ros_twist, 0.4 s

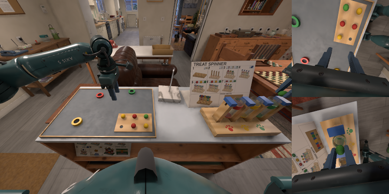R 444 -614 1074, 0 1 -100, -100 -2 0, 23. L 466 144 1049, 0 -2 -100, -100 2 0, 46. Base. Camera 113 0 1351, 74 0 -67, 0 -100 0

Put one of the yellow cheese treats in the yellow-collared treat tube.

right_twist: {linear: {x: 0.000, y: 0.000, z: 0.000}, angular: {x: 0.00, y: 0.00, z: 0.00}}
right_gripper: {position: 0.000}
left_twist: {linear: {x: 0.007, y: -0.011, z: -0.231}, angular: {x: -0.02, y: 0.00, z: 0.00}}
left_gripper: {position: 0.046}
cmd_vel: {linear: {x: 0.000, y: 0.000}, angular: {z: 0.000}}
